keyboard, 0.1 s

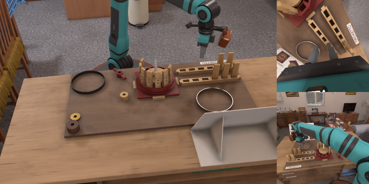R 275 861 1239, -1 100 0, 33 0 94, 30. Camera 1049, -3 66 75, 100 4 0

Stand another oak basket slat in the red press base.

> d15 f7 s1 q5
